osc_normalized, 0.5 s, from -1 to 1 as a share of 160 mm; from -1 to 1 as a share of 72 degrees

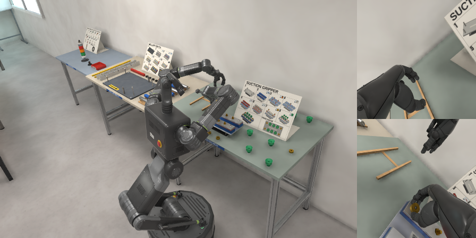R 478 132 950, 0 0 -100, 94 35 0, 18, tips 12 30 124, 26 61 125, 8 65 125, -10 43 56, -22 42 51. L 618 262 1044, 1 0 -100, -100 -9 -1, 53, tips 15 -13 124, 23 -81 125, 7 -81 125, -10 -40 66, -21 -39 59. Base. Camera -577 -1288 2066, 39 74 -55, 85 -52 -11

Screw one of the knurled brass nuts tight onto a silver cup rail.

[0.000, 0.001, 0.000, 0.000, -0.002, -0.102, 0.94, 0.010, -0.002, -0.002, -0.003, -0.007, -0.003, 0.000, 0.000, 0.000, 0.000, 0.000, 0.000, 0.000, 0.000, 0.000, 0.000, 0.004, -0.001, 0.000, 0.000, 0.000, -0.11, 0.000, 0.000, 0.000, 0.000, 0.000, 0.000, 0.000, 0.000, 0.000, 0.000, 0.000, 0.000, 0.000, 0.000, 0.000, 0.000, 0.000, 0.000]
